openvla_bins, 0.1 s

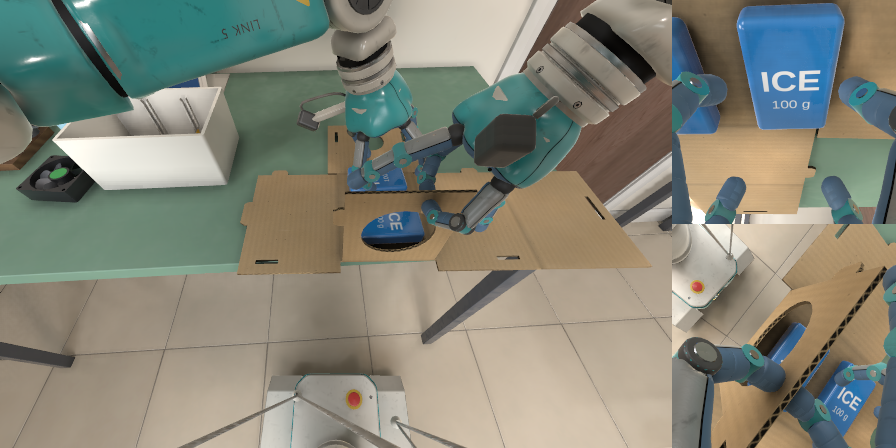R 87 -20 266, -47 52 72, -1 -82 58, 0, tips 0 -9 109, 77 0 122, 0 5 107, -85 0 118. L 83 -95 388, 36 53 77, -69 -41 60, 83, tips 0 50 123, 52 0 123, 0 -46 123, -46 0 123. Base. Head 0 54. Camera 322, 0 -58 -81

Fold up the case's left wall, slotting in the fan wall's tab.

128 128 128 128 128 128 0 128 128 128 128 128 128 128 128 128 128 128 128 112 131 124 129 130 119 128 128 128 128 125 128 128 128 133 128 133 128 128 128 128 128 128 128
